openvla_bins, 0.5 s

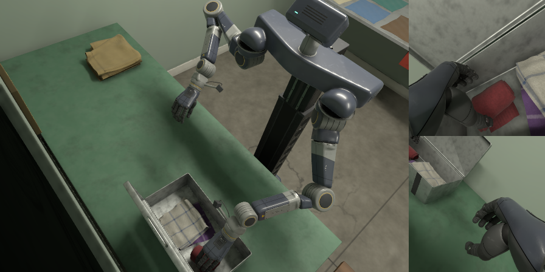R -88 -82 1327, -22 74 63, -53 46 -72, 39, tips 15 20 124, 21 74 125, 4 74 126, -13 74 122, -27 77 109. L 11 450 1116, -21 66 72, 69 -42 58, 81, tips 15 0 125, 21 -95 126, 4 -95 126, -12 -95 122, -28 -96 106. Base. Camera 2041, 10 -59 -80

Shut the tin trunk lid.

128 128 128 128 128 128 103 128 128 128 128 128 128 128 128 128 128 128 128 128 128 128 127 103 103 122 127 137 197 128 127 128 128 130 128 128 131 128 128 131 128 128 131 130 128 128 128
